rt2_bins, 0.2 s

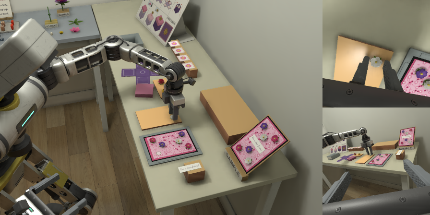R 334 -200 179, 48 87 -7, 87 -49 -2, 110. L 526 333 30, -1 0 -100, 54 -84 0, 30. Base. Camera 692 -668 929, -16 74 -65, 98 21 0

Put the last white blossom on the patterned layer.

0 128 128 128 128 128 128 0 129 128 123 128 128 128 185 128 128 128
